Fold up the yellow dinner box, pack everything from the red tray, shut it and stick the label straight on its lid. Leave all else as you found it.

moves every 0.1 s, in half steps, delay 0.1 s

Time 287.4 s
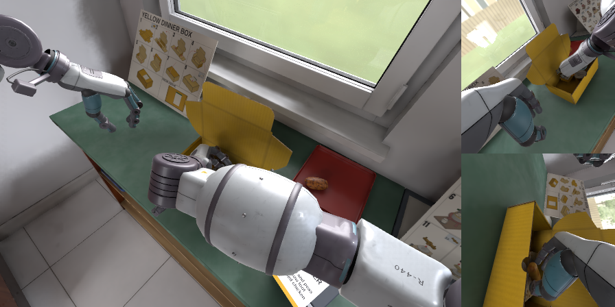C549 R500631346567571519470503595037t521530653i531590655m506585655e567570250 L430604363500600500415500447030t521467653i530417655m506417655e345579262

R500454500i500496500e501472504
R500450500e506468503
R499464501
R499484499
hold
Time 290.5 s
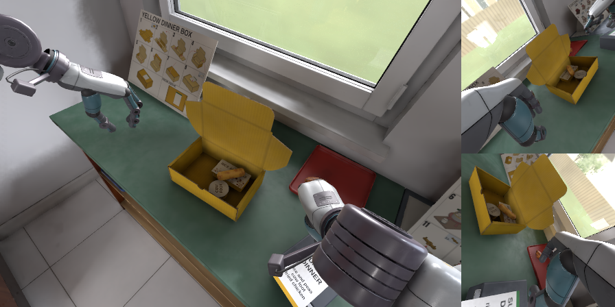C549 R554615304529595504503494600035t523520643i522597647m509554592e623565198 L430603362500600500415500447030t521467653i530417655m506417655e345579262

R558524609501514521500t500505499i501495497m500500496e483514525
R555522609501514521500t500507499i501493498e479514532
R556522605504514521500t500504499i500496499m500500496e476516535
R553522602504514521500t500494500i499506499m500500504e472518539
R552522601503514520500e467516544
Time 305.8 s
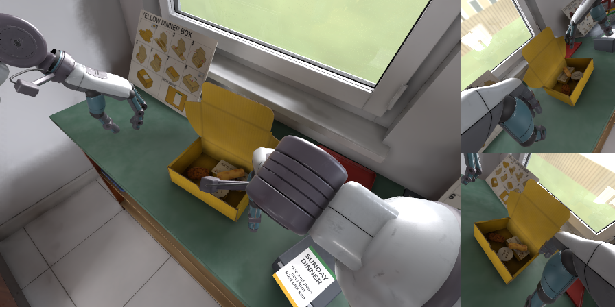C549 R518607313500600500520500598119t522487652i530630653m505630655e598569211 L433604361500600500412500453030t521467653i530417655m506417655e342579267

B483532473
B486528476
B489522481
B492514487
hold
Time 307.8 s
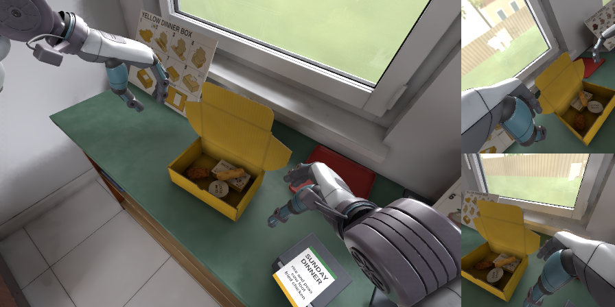C549 R535605314452583530550498587088t522503655i530609654m505613654e594582170 L457577361510599509427513433030t521467653i530417655m506417655e346573280

R564504536529522555500t499501498i500490500m500489500 L592446502506474494500
R562506537531522557500t499505500i500489500m500489500 L607466503503480497500
R558508538529522558500t500508500i500489500m500489500 L612480505500486500500e600482533
R548508543529522558500t500510500i500489500m500489500 L615490505500488503500e600480527
R537508545529524555500t500511500i500489500m500489500 L612488505501488501500
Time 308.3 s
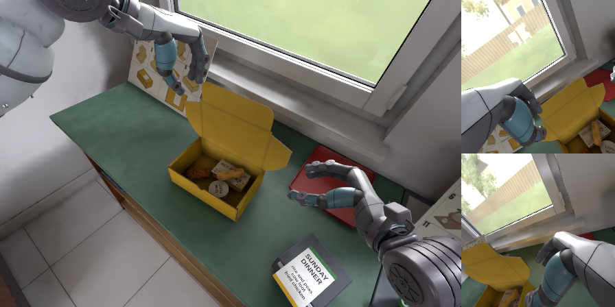C549 R549604325428541556564506577063t521510653i530592655m505596655e591598162 L483568362510599512440516422030t521467653i530417655m506417655e369569288

R520510548528522554500t500511500i500495500m500489500 L607488503501488501500
R507510547525520551500t500511500i500495500m500495500 L598490502500488500500
R503508534518514535500t500511500m500495500 L566494502500492500500
R500506517508510517500t500511500 L531500500
Rt500501500i500498500m500498500
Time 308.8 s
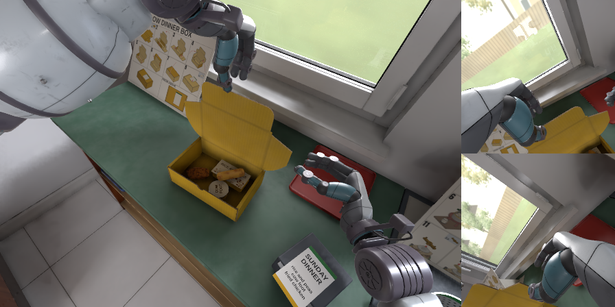C549 R552604335429505570569517570037t521527653i530584655m505585655e579614165 L504566362508599512446515417030t521467653i530417655m506417655e389565291

R496498501501502501500t500503499i500496499m500497499 L499500499
Rt500502500i501500500m500499500
Rt500505500i500501500
Rt500500501i500501500
Rt500503500i500498500m500499500
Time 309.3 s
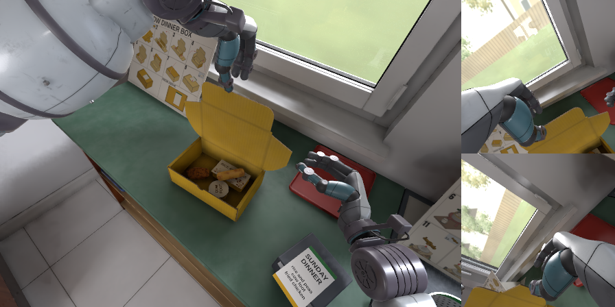C549 R552604335429504570570517569031t522531653i530583654m505583655e578616166 L504566362509599513446515417030t521467653i530417655m506417655e389565291

Rt500501500i500501500m501500500 Le507508499
Rt500502500 L500498500e523532494
Rm500501500 Le540554489
Le548562486
Le551558483
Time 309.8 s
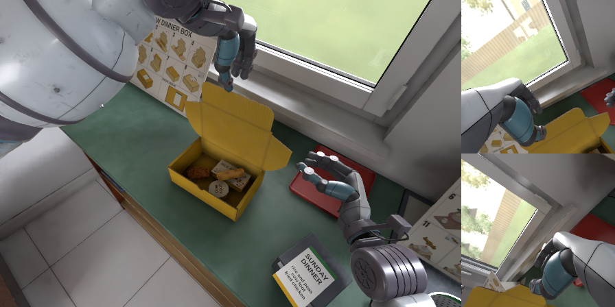C549 R551604335429504570570517569031t522532653i530583654m506583655e578616166 L504566362509599513446516417030t521467653i530417655m506417655e393571290

Le555554482
Le559552478
Le564550476
Le565544475
Le567540473
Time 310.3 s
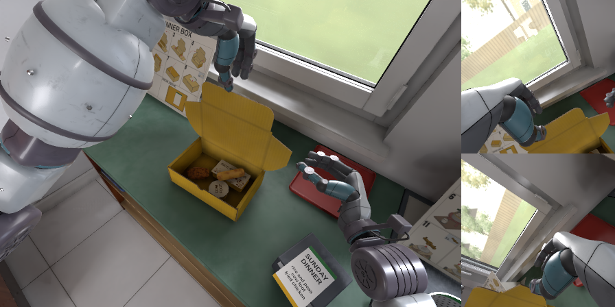C549 R551604335429504570570517569031t522533653i530584654m506583654e578616166 L504566362510599512446516417030t521467653i530417655m506417655e411588283

Le569536471
L500500500e569532468
Le571526466
L500500500503498503500e571520466
Le551514475
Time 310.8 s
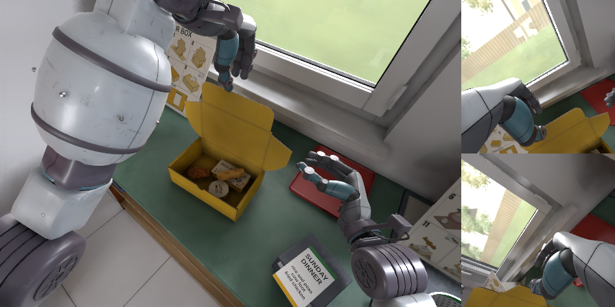C549 R551604335429504570570517569031t522533653i530584654m506583654e578616166 L504566362510599513446516417030t521467653i530417655m506417655e429596275

hold
hold
hold
L499528496t500498500i500504500m500503500e472516503
L501554493t500496500i500506500m500506500e443530505
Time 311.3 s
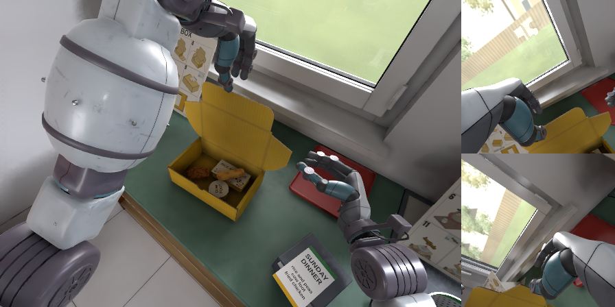C549 R552604335429504570570517569031t522533653i530584654m506583654e578616166 L504567362509599514446516417029t521467653i530418655m506418655e430597274

L500564494t500496500i500506500e436530507
L499548499t500496500i500506499m500506499e448518507
L499526499t500496500i500506499m500506499e467508504
Lt500496500i500505500m500505500
Lt500496500i500504500m500504500
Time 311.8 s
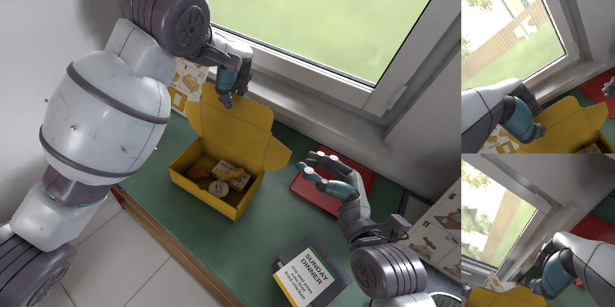C549 R551604335429504570570517569031t522533653i530584654m506583654e578616166 L503578361508599514446516417013t522460653i530427654m506427654e419601275

Lt500496500i500504500m500504500
Lt500496500i500505500m500505500
L500502500503500497500t500496500i500504500m500505500
L494506491518500487500t500496500i500505500m500505500e460540489
L487510482535500479500t500496500
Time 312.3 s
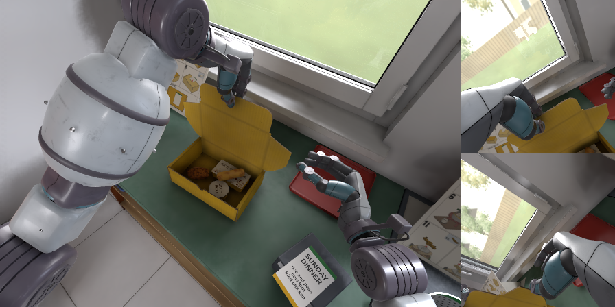C549 R552604335429504570570517569031t522533653i530584654m506583654e578616166 L504578361512598519447522418001t522455653i530433655m506433655e416604274

L482514476544500473500t500498499i500501499m500501499
L483516477544502470500t500494498i500504498m500502498
L487522482545502469500t501490497i499507497m500504498
L490528487545500469500t501490497
R500502500 L497540497544500470500i499508497m500505498
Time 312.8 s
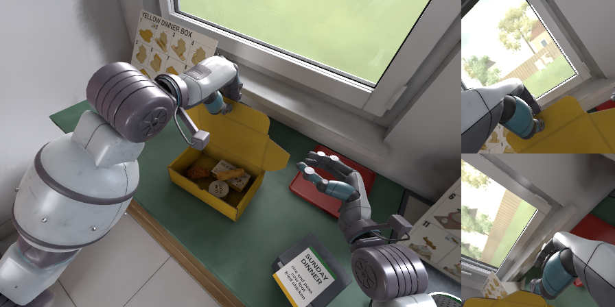C549 R551604335429504570570517569031t522533653i530584654m506583654e578616166 L501580357533580551456560433000t522452653i530433655m506432655e403625263

L504556510543500472500t501493498
L513574524540500475500t501493497e488568419
L520590534535498479500e495554432
L521590535531500480500
L520586528526500483500
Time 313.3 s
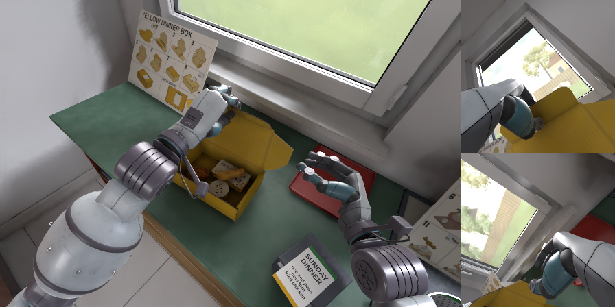C549 R551604335429504570570517569031t522533653i530584654m506583654e578616165 L503590361547548574473588460000t522448650i529430655m505430656e398642244

L513566518516500490500
Lm501510496
R501506507500500500500 Lt500500501
hold
R503506506
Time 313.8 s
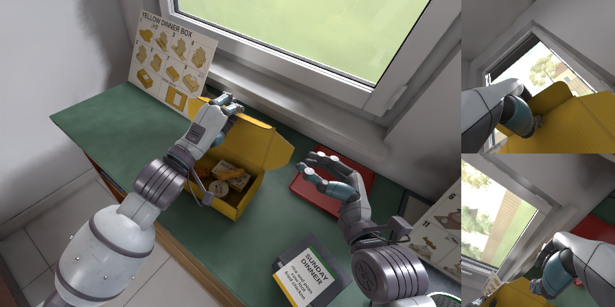C549 R551603334429504570570517570031t522533653i530584654m506583654e578616165 L505594363551536578480593471000t522444649i529423657m505423658e403647236

L503506506500500500500
hold
L503510506
Li500515495
hold
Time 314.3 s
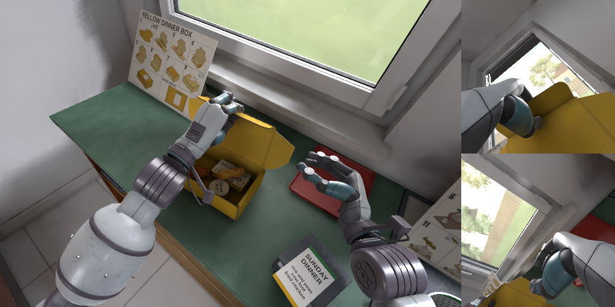C549 R551604335429504570570517570031t522533653i530584654m506583654e578616165 L505593363551535578480594471000t522446651i529426657m505426657e403647237

hold
hold
L500504503
hold
hold
hold
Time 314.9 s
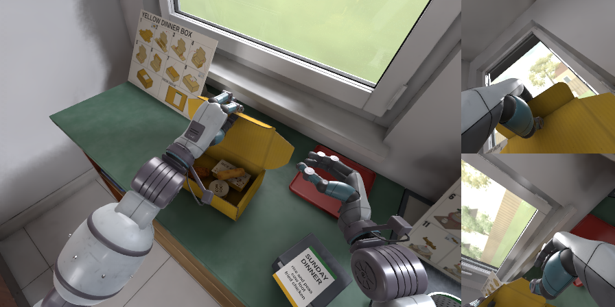C549 R551604335429504570570517569031t522533653i530584654m506583654e578616165 L505593363551536578480593471000t523448651i530428656m505428657e402647237

L501502501500500500500
hold
hold
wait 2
Lt500496498i500510496m501506496
Lt500505500i500501498m500498498
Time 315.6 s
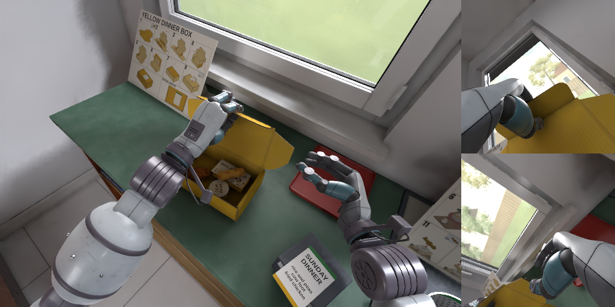C549 R551604335429504570570517569031t522533653i530584654m506583654e578616165 L505592363552536578479593470000t522449652i530429656m505429657e402647238

Lt499514501i500488500m500493497
Lt499517502i500487500m500488499
Lt499517503i500489500m500489500
Lt500512502i500495499m500494501
Lt500508501
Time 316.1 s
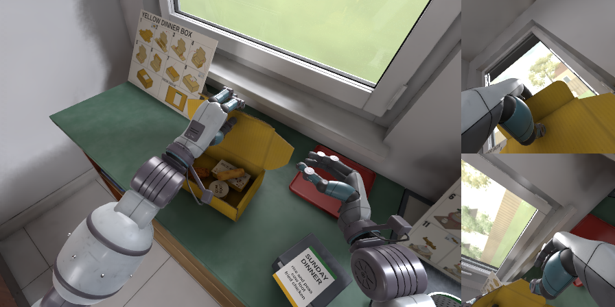C549 R551604335429504570570517569031t522533653i530584654m506583654e578616165 L505592363552536578480593470030t521467653i530415655m506417655e402647237

Lt500505500
L499512499499498501500t500502499i500501499
L494528491496498501500t500498499
L486526477t500493499i500501500m500502499
L475500460t501489499i500504500m500503499
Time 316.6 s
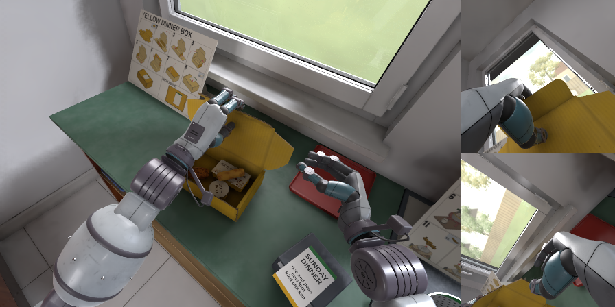C549 R551604335429504570570517569031t522533653i530584654m506583654e578616165 L504595362551538577479593468037t521471653i530413654m506415655e401649234

L458474449497500500500t501487498i500507499m500506498
L442462445492504497500t501489498i500507499
L422464467477508489500t499505501i500500501m500498501
L402476504460516480500m500497501
L390484534449522474500m500497501
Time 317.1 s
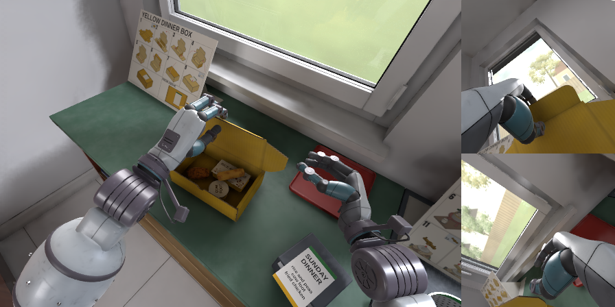C549 R552604335429504570570517570031t522533653i530584654m506583654e578616165 L490589351556543571483589459023t522462652i530418654m506418655e381648236

L385490546445522473500m500499500
L387490548445522473500
L390492545445522473500m500501499
L395492545446522474500m500501499
L402496546448520476500e392404534
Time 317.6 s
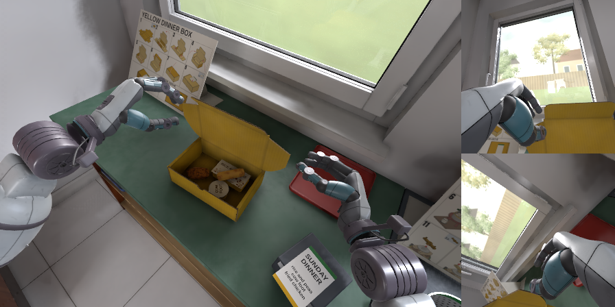C549 R552604335429504570570517569031t522533653i530584654m506583654e578616165 L462587361578553534490563423031t521467653i530416655m506416655e344626249

L415502551451518476500m500501500e448440524
L446518559449520474500e507472530
L479534569445522473500e551488543
L501546578445522473500
L511552579445520473500
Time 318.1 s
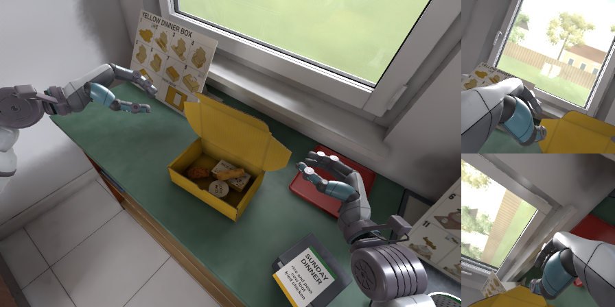C549 R551604335429504570570517569031t522533653i530584654m506583654e578616165 L448591374592540494484524404030t521467653i530417655m506417654e347617259

L515552575446520474500
L517550571449518477500
L534544565458514480500
L552536558466512486500
L548524537479508493500
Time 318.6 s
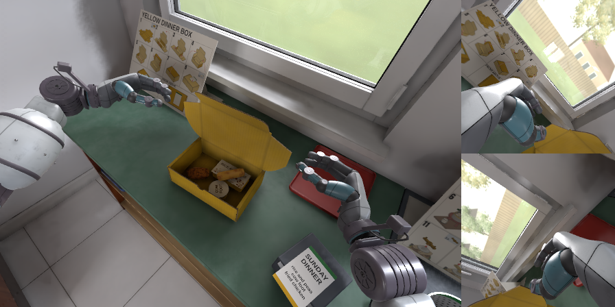C549 R551604335429504570570517569031t522533653i530584654m506583654e578616166 L453602390594511468469489406030t521467653i530417655m506417654e369609272

L525510517490502499500
L503506506
hold
hold
L501502501
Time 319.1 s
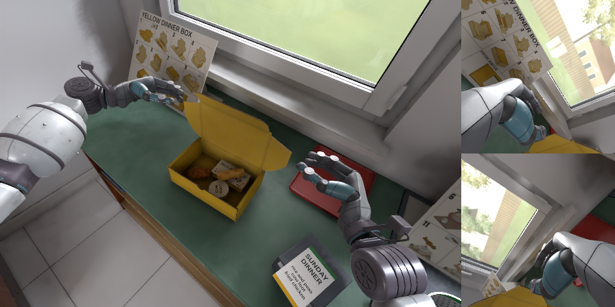C549 R551604335429504570570517569031t522533653i530584654m506583654e578616165 L459604394593504463465481408030t521467653i530417655m506417654e380602278

hold
hold
Re508488500
Re523468500
Re531454500
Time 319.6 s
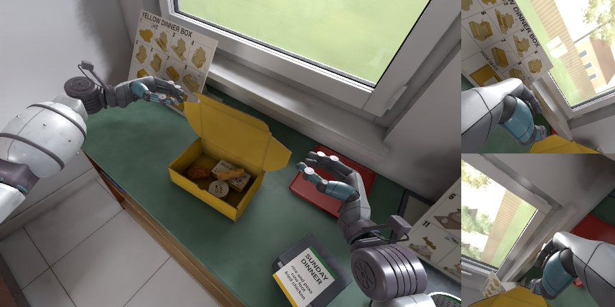C549 R551604335429504570570517569031t522533653i530584654m506583654e580613165 L459604395593505464465481408030t521467653i530417655m506417654e380602278

R501498501e533452502
Re530454502
R500500500e525458500
Re521462501
R500500500500500500500e517466503
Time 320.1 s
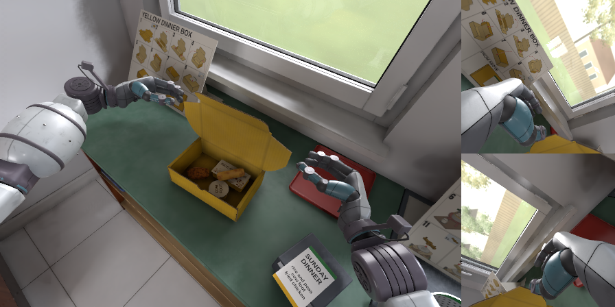C549 R551604335429504570570517570031t522533653i530584654m506583654e586605166 L459605395593505464465481408030t521467653i530417655m506417654e380602278

Re517468503
Re514472503
R500500500
R500498500
hold
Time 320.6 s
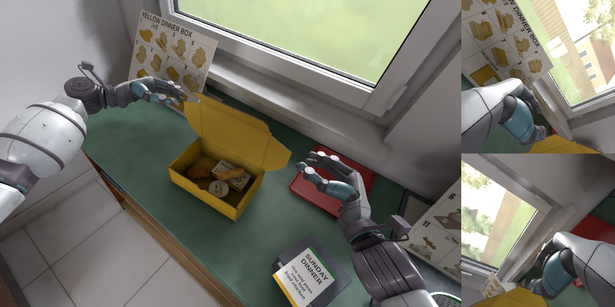C549 R551604335429503570570517570031t522533653i530584654m506583654e589598166 L459604395593505464465481408030t521467653i530417655m506417654e380602278

hold
R472498497t500504500i500498500m500497500 L510498470t500497500i500504500m500503500
R446496494499500501500t500506500i500496500m500495500 L521498442t500495500i500506500m500505500
R441498503i500496500m500495500 L529500441i500506500m500505500
R458496514499502501500t500505500i500496500m500495500e482518521 L530498462t500496500i500506500m500505500
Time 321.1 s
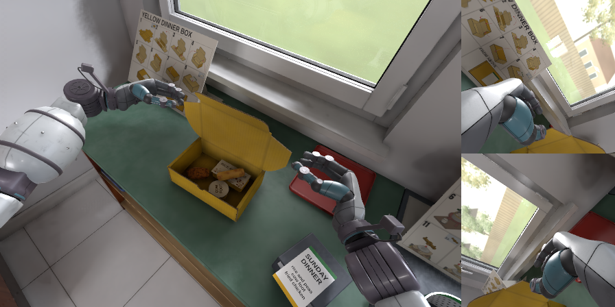C549 R546604334429504570569518570025t522536653i530582654m506581655e587601166 L462604389593505464465481408025t521465653i530420655m506419654e375609274

R467502521t500504500i500496500m500495500e483510525 L535500476499500499500t500496500i500506500m500505500
R472502523500500500500t500505500i500496500m500495500e484510524 L535504482t500496500i500506500m500505500
R482504513t499505500i500495500m500495500e489510514 L523502486t500496500i500506500m501500500
R492500503t499505500i500495500m500495500e494504506 Lt500495500i500506500m500499500
Rt500505500i500495500m500495500e499500499 Lt500495500i500507500m500498500
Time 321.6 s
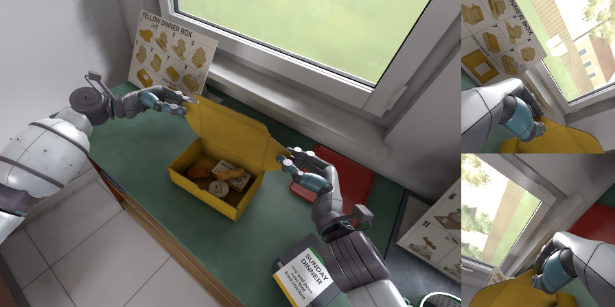C549 R537604339429504570570519569011t522543653i530575655m506573655e583605171 L469605382593505464466481408011t521459653i530429655m506426655e374615270

Rt500505500i500495500m500495500 Lt500495500i500505499
Rt501500499i500495500m500500499 Lt500495500i500501499
R497500500499502499500i500495500 L500500500500496500500t500498500
R484500493497520497500t501504499i500499500m500497499e466558494 L496500487501480504500t500498499i500505499m500502500e452530469
R476500484496538493500t500508499i500499499m500495499 L492500475504460507500t500495498i499509498m500503499e414546445
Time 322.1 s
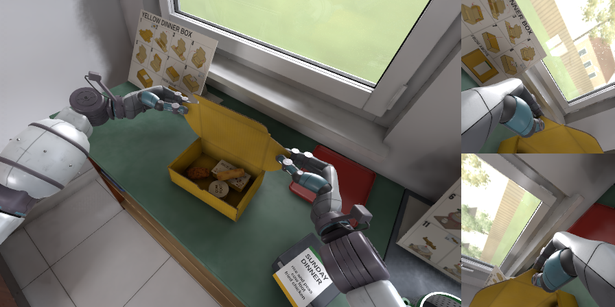C549 R537603338429504571570518569004t521545653i530568655m506571655e583605171 L469604382594505465466481408004t522453654i530432655m506424655e374615269

R470498479496546493500t500511498i500497498m500494499 L490500465504454507500t501493497i499511497m500503499
R473492482497544494500t501511497i500496498m501493497 L493496465506458506500t501492497i499509497m500502499
R476496487497542494500m501492496 L500500469506462506500t501491497i500509497m500502499
R477498491497538494500i500495498 L506498472506466503500t501492498
R473498493499534496500 L509496472506470503500e520558455
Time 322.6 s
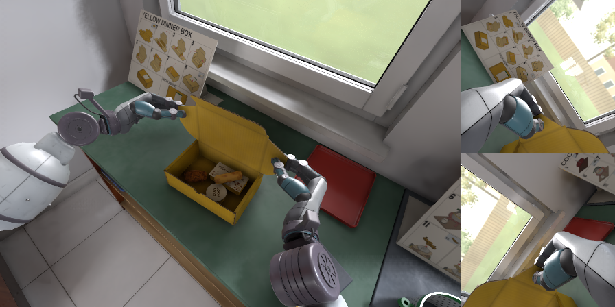C549 R533603335458511590590515540000t521549653i530567654m506572656e565627172 L467604377599512500502483401001t521452652i530434656m506427654e353623257

R472496494499534496500e432536537 L509496472506470503500e564582442
R467496498500536494500e425532544 L514498472506466503500e598594431
R463494503501540493500e414528555 L519498470507460504500e621592426
R453498504501540493500e405526560 L521502465508458503500
R441502505506538489500e402522558 L526504455513460499500e633578407
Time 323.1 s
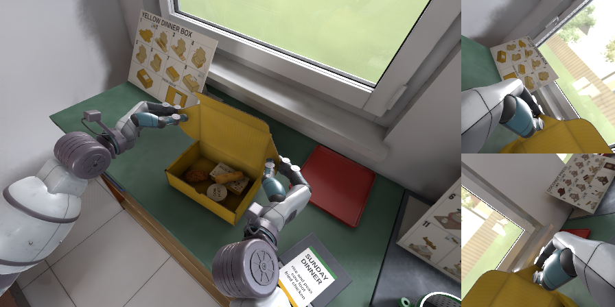C549 R528603333493514599599510506000t521550653i530568654m506570655e542638183 L469604371593515534535490407000t521451653i530433656m506428653e376646238

R432508503509534489500e408518546 L527512445514466494500e601562408
R436522490509522492500e432520520 L516526442511478494500e533542425
R448536476506510494500t500508497m500495498e462524490 L499540445e489530438
R458548466e482526470 L486550452503500500500e471524445
R466552466501496501500e493526462 L483556460
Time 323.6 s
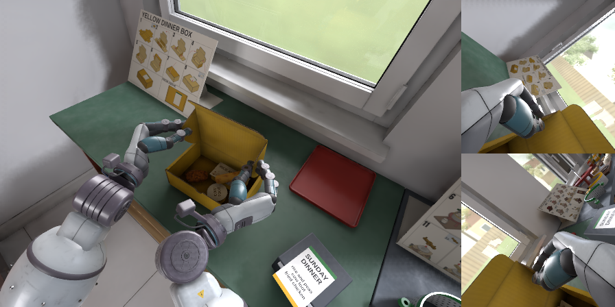C549 R515608330515508599599503485003t521547653i530570655m506571655e528644186 L470608358584508553554496416003t522453653i531432656m506428653e384657219

R476556470500490503500e506524455 L483558472500508500500e463514457
R483554477499488501500e513518456 L486556480499510499500
R489538486 L492540489499508501500
R493520496500494500500 L499522496499506501500
Rt503510498 Lt503492497
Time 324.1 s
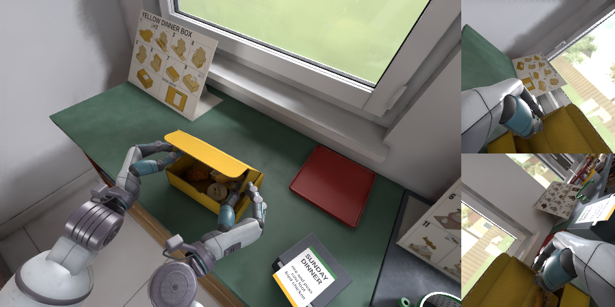C549 R511618323510508599599503489003t520547653i531570655m505571655e529647178 L466619352586508550550496414003t520453653i531432656m506428653e378659212

hold
hold
hold
hold
Lt502492498
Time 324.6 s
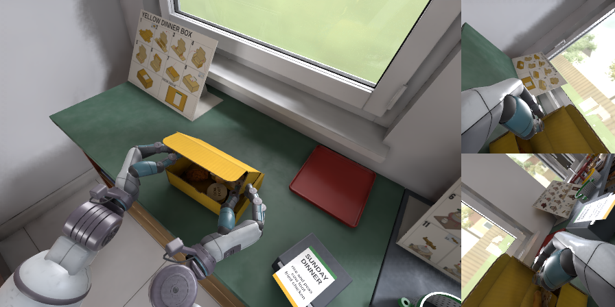C549 R511619323510507599599503490003t520547654i530570655m506571655e530648177 L465619352587507549549496413003t521453653i531432656m506428653e376659212

R496506501 L504506499t501496499i499506498
R496510501 L503508497t499500500i500499500
R496510501 L501510496t500501500m500499500
R494510503t504510497m500494498
L501506499t500501500i500500499m500498500
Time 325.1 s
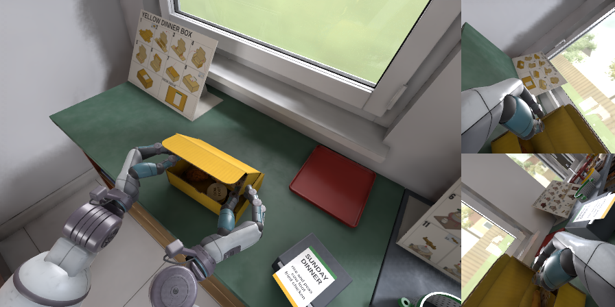C549 R511620323510507599599503490003t520547654i530570655m505570655e529648177 L465620351587508549549496413006t521455653i531429657m506427653e376659211

R494506503499500501500 L499504499497500503500t500502500i500499500m500497500
R494504503499508501500 L486500491487502510500t500505499i500495499m500494500
R492504503497516500500 L468492487474504517500t501509500i499490498m500491501
R489504503497522500500i499491497m501495498e459500530 L446482497465506521500t501511500i499487496m500488501
R489504503499522499500 L439472512460508525500t500512501i499487499m500488501
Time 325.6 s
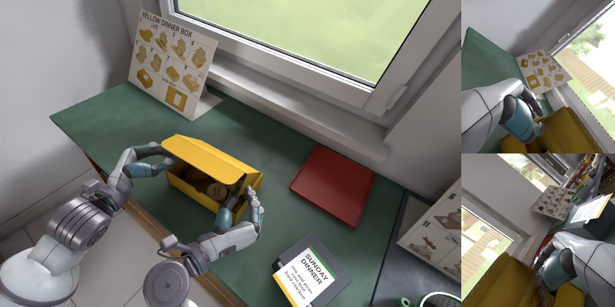C549 R511620323520508598598503480000t522548653i530568654m505569655e523649181 L459620349586523545548487413025t521464653i530420654m506417654e365654218

R491502506499524499500 L450448524469518537500t500511500i500489500m500488500
R493502504499524499500 L470426527481530544500t500508500i500494501m500493500
R493502504499524499500 L487410527494540545500t500504500m500497500
R493504504499524499500 L503406525501546544500m500501500e443370621
R493502504497526500500t500508497 L511406523507550544500i500501500m500502500
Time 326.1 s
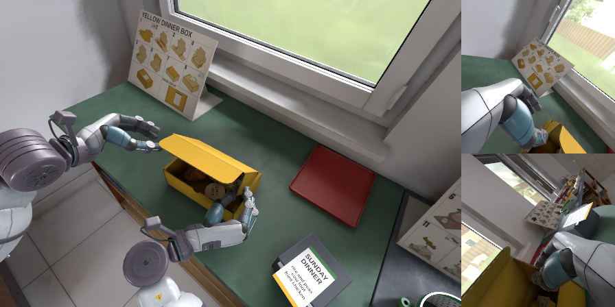C549 R510620323540508591591501459000t523548653i530568654m506568655e511647189 L453603354580558518530489405046t521475653i530409654m506407654e345627248

R493502504497524500500 L517412517508550542500m500502500
R494502503499516499500 L534436503507548541500m500502500
L551460489507548541500
L564478479508548542500
L567482476510548541500
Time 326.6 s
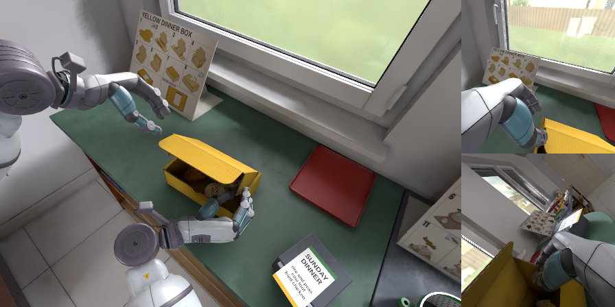C549 R510620323551508586586500449000t522549653i530568654m506568655e505646194 L460591353558581495493500400045t521475653i530410654m506409654e347607266

L569486473507548541500
L569488473507548541500
L571488472508548540500
Rt499507498 L569490471508546540500
L568494469507546541500
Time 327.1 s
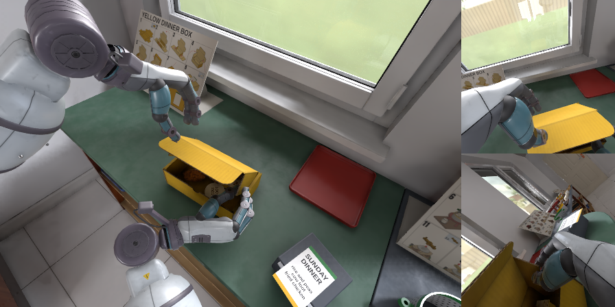C549 R510620323551508586586500449000t522549653i530568654m506568655e505645194 L477588345519597485451496413045t521475653i530410654m506409654e364593280

L564500471507544538500
L545520478506530525500
L520536486504514513500
L500534494
L496516499
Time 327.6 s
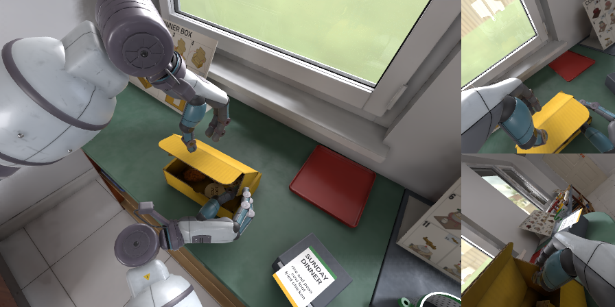C549 R510621323551508586586500449000t522549653i530568654m506568655e505646194 L487593339492599489432486428045t521475653i530410654m506409654e379585285

hold
hold
L501500501
hold
hold
hold
